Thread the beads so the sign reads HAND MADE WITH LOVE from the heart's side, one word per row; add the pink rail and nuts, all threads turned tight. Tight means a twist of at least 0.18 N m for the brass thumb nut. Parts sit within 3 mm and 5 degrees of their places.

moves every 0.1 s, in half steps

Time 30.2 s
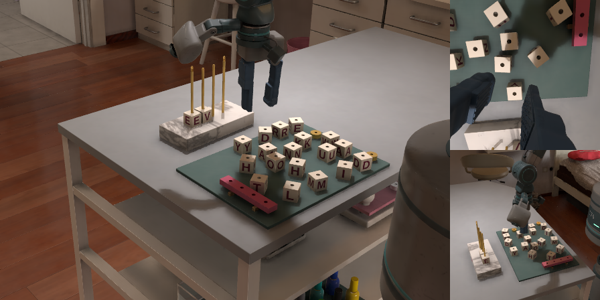C528 R518640550500600500409500459036e554500510

R561570445500444498500
R548574457500456498500
R534570468498468498500
R516560482498482498500
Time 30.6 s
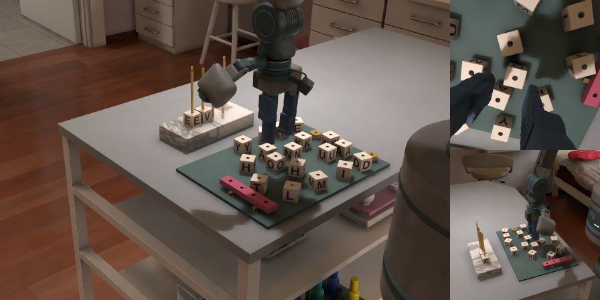C528 R528654542500600500425500434036e552504513

R506542492500492500500
R500522498
hold
hold
R496504500
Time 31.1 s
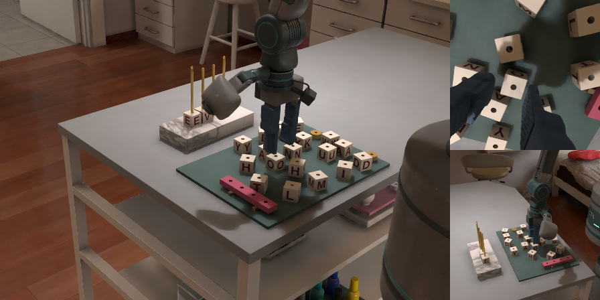C528 R528657541500600500426500433036e550507515

hold
hold
R496522500
R494540498
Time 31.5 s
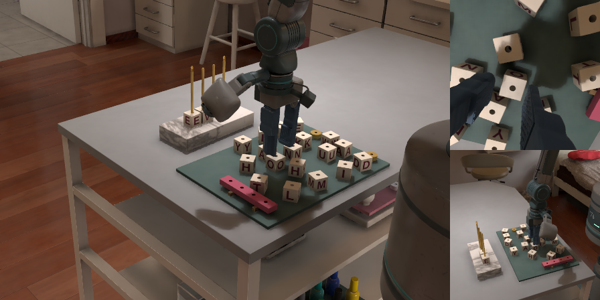C528 R528660541500600500426500433036e550508515

R494548498
R496540500500498500500
R500526504
R502512504
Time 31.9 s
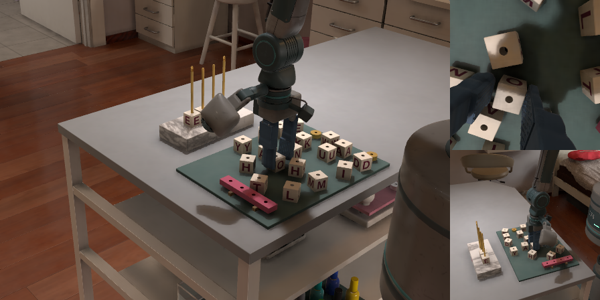C528 R528667541500600500426500432036e547514519

R500504504
hold
R496502500500500500492
hold
